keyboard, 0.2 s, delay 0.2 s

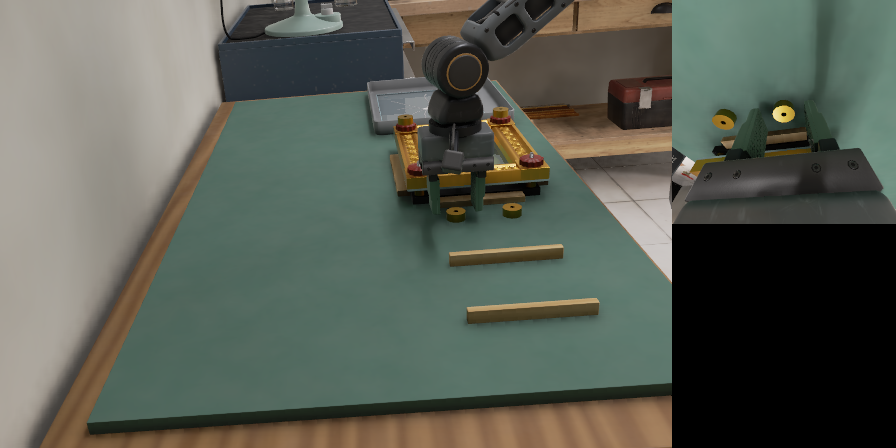R 135 404 924, 0 100 0, -100 0 -1, 48. Base. Camera 448, -3 42 91, 100 8 0

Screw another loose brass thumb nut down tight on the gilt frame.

> f2 x14
